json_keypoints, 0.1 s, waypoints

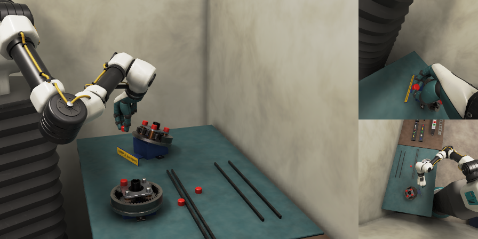R 312 -241 996, 1 4 -100, 14 99 4, 11, tips 15 33 124, 25 59 126, 7 60 125, -10 42 56, -22 41 51. Base. Camera -418 -1408 1491, 60 73 -33, 77 -64 -1
{"arm": {"points": [311.3, -245.3, 1116.4, 310.2, -256.5, 995.9, 314.5, -225.6, 997.0], "thumb": [14.6, 33.2, 124.2], "index": [24.7, 59.0, 125.5], "middle": [7.0, 59.8, 125.0], "ring": [-9.7, 42.0, 56.3], "little": [-21.8, 41.4, 51.0]}, "base": [0.0, 0.0, 0.000]}

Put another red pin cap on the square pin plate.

{"arm": {"points": [303.3, -249.6, 1102.9, 302.7, -254.7, 982.6, 305.4, -234.9, 983.4], "thumb": [17.6, 55.8, 115.4], "index": [22.0, 47.7, 121.5], "middle": [6.1, 48.9, 120.1], "ring": [-9.9, 41.5, 56.5], "little": [-21.2, 40.6, 51.9]}, "base": [-0.4, 0.2, 0.000]}
